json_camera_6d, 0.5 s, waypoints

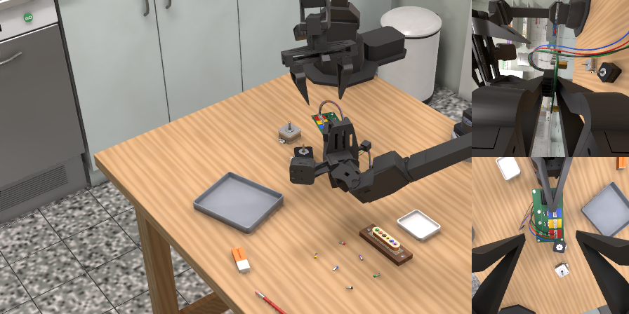R 180 -126 1617, 13 93 35, -97 18 -14, 66. L 186 -60 1602, -22 -58 78, 7 79 61, 10. Camera 1907, -5 -80 -60
{"right": {"position": [0.180, -0.126, 1.617], "rotation": [0.191, 0.326, -0.926, -0.974, 0.183, -0.136], "gripper": 0.066}, "left": {"position": [0.186, -0.060, 1.602], "rotation": [0.972, -0.193, 0.134, 0.073, 0.792, 0.606], "gripper": 0.010}}

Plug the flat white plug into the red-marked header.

{"right": {"position": [0.184, -0.096, 1.640], "rotation": [0.195, 0.321, -0.927, -0.977, 0.148, -0.154], "gripper": 0.066}, "left": {"position": [0.186, -0.059, 1.602], "rotation": [0.972, -0.194, 0.131, 0.076, 0.793, 0.605], "gripper": 0.000}}
